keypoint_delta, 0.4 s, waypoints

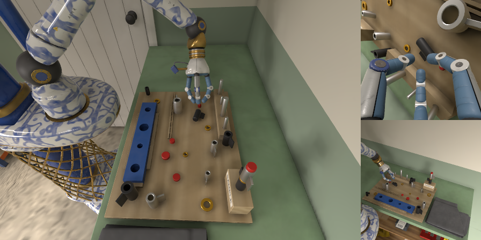R 50 476 502, 3 79 -61, 15 61 78, 25, tips 0 -20 146, 18 10 147, -18 10 146. Base. Camera 1402, -3 76 65, 100 4 0

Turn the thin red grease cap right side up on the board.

R507529534509475478493490478t500500500i500500500m500500500 B500500500
